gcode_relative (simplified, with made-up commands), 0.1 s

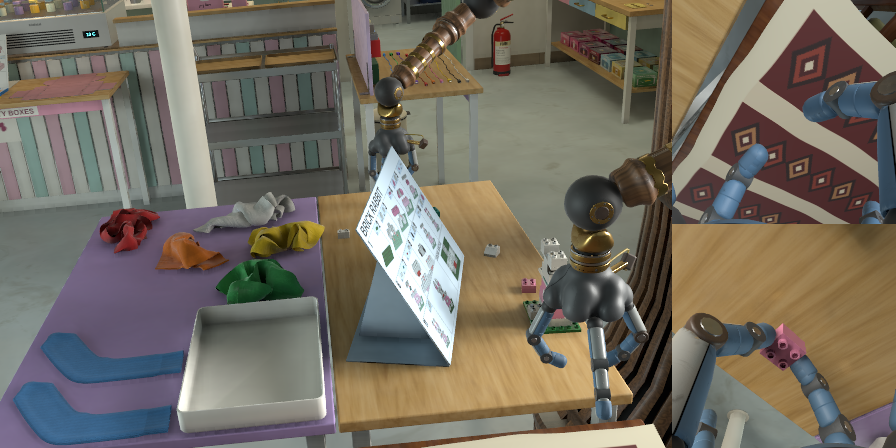R 623 -399 61, 1 -1 -100, 100 8 1, 26, tips 0 -24 178, 128 0 170, 0 22 178, -128 0 170. L 451 706 158, 0 0 -100, -99 15 0, 53, tips 0 36 166, 146 0 158, 0 -36 166, -146 0 158. Base. Camera 858 1739 909, -2 -91 -41, -99 6 -8

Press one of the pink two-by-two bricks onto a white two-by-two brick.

T1 G91 G1 X-9.2 Y21.7 Z6.2 A0.0 B0.1 C-0.6 S11.2
T1 M100 (index) -2.9 0.0 1.2
T1 M100 (ring) 2.1 0.0 1.4
T2 G91 G1 X0.1 Y0.3 Z-0.3
